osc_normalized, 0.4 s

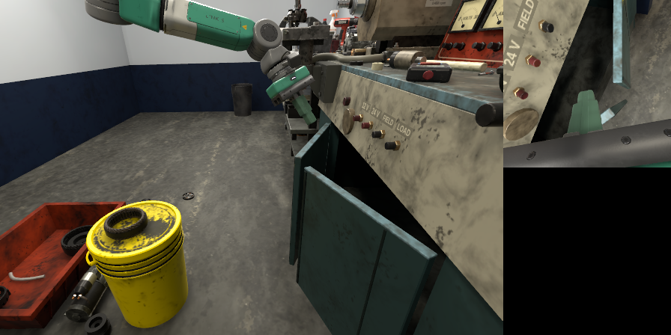R 612 -279 738, 53 -25 -81, -74 -60 -30, 0. Camera 506 -915 909, -7 90 -44, 100 6 -3

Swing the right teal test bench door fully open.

[0.001, -0.002, -0.223, 0.000, 0.000, 0.000, 0.99]
